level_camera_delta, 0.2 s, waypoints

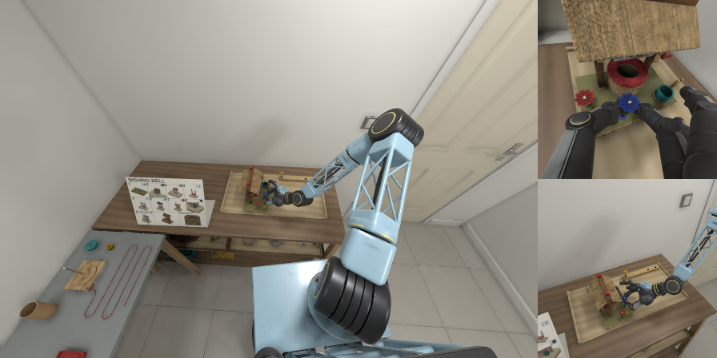R -16 907 629, -66 59 46, 48 -14 87, 0, tips 0 -13 175, 30 94 176, 0 9 178, -30 95 176. Camera 998, 0 76 64, 100 0 0

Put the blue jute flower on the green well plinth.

R500510496500500500501t500508497i500500500m500487494r500501499
